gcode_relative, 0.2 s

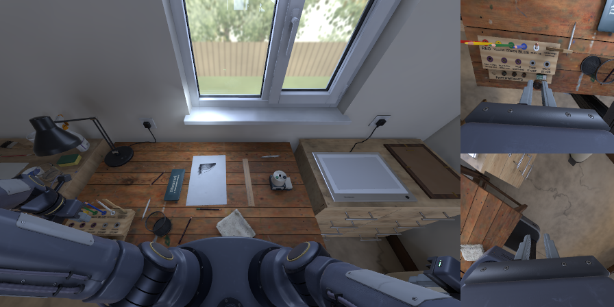R 35 -471 284, 0 0 -100, -76 -64 0, 27. L 229 545 190, 0 -1 -100, 1 -100 1, 17. Base. Head 0 50. Camera 47 0 780, 64 0 -77, 0 -100 0

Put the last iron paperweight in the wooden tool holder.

T1 G91 G1 X0.1 Y0.3 Z0.1
T2 G91 G1 X-14.8 Y45.8 Z-25.3 A0.0 B0.0 C0.0 S0.0
